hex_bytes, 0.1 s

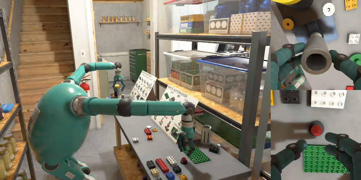R 242 613 962, 0 100 1, -38 -1 92, 30, tips 0 -24 146, 12 23 147, -12 23 146. L -173 542 1917, -1 100 0, 100 1 -7, 35, tips 0 28 145, 12 -24 146, -12 -25 146. Base. Camera 683, -1 27 96, 100 3 0

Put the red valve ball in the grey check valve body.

800800800800800800C318008008008008008008008008008028017FA7F6807AA1D6F800800800800800800800800800800800800
